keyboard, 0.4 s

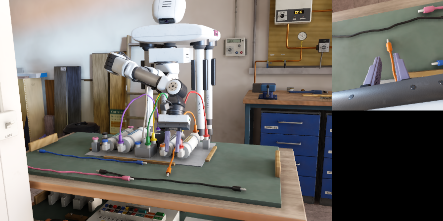R 13 333 1034, -10 89 -44, -97 1 25, 26. Base. Camera 429, 0 18 98, 100 2 0

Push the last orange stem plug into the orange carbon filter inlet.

> a1 f1 s1 k1 e1 j1
